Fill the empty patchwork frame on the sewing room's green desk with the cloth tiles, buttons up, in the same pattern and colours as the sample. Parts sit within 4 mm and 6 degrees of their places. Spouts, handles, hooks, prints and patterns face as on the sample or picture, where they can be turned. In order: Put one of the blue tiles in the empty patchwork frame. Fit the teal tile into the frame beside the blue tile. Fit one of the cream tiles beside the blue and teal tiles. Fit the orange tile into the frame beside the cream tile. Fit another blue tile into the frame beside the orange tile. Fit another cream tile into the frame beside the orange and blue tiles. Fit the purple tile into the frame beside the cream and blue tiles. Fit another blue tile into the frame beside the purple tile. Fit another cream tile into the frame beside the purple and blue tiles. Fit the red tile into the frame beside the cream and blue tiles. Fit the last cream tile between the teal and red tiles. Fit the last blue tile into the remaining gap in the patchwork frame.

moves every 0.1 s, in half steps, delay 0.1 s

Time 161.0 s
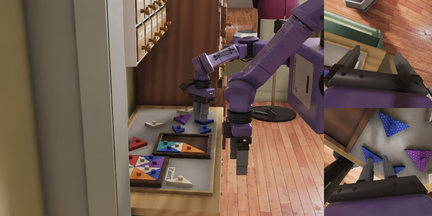C518 R532655688497600497432500573028e590595752 L549640547500600500504500400094e608525542

R517506573504500496500
R511512545504500496500
R506510522
hold
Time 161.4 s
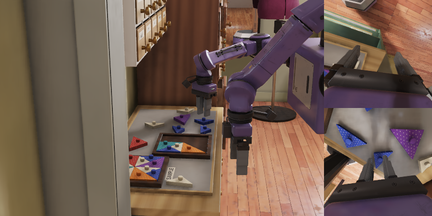C518 R536655703500600499432500573028e600593757 L549640547500600500504500400094e608525542

hold
R500500500
hold
R500502500
R500514500500498502500
R500526500
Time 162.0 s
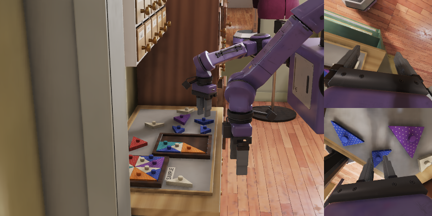C518 R536656704501600500432500574028e601594757 L549640547500600500504500400094e608525542

R500532500
R500526502
R500516500
hold
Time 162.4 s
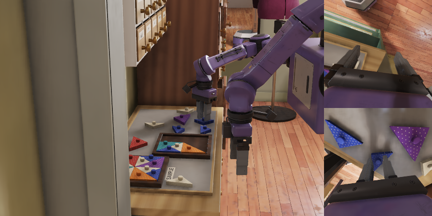C518 R536661705500600500432500573028e601594757 L549640547500600500504500400094e608525542

hold
R500500500500500500485
hold
hold
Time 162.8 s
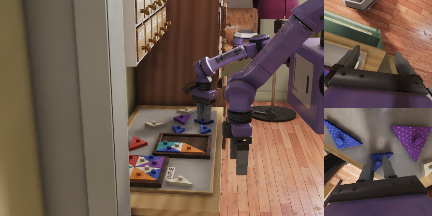C518 R536662705500600500432500573019e600595757 L549640547500600500504500400094e608525542

hold
hold
hold
R500482500
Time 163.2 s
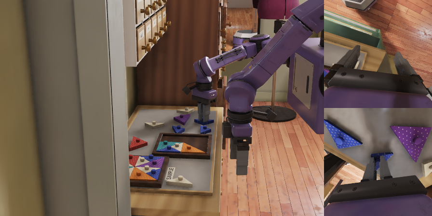C518 R536662705500600500432500573015e600595757 L549640547500600500504500400094e608525542

R500466498500502500500
R499452488500508500500
R498452474500516500500
R496462448500530500500
